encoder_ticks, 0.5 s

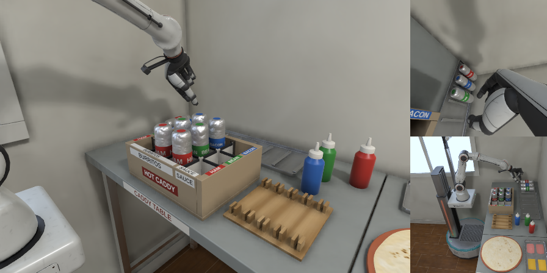R joints -6 11 102 30 35 -109, 713 127 1071, 47 -22 -85, 38 93 -3, 32, tips 22 29 177, 22 104 178, 9 62 105, -14 57 93, -30 55 84. Torso joints 502. Base. Camera 96 -541 1263, 67 64 -36, 69 -73 -1
1980,2174,3205,2387,2448,802,32,22,29,177,22,104,178,9,62,105,-14,57,93,-30,55,84,502,0,0,2048

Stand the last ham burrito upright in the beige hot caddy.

1926,2391,2972,2406,2549,717,32,22,29,177,21,103,178,9,62,105,-14,57,93,-30,55,84,502,0,0,2048
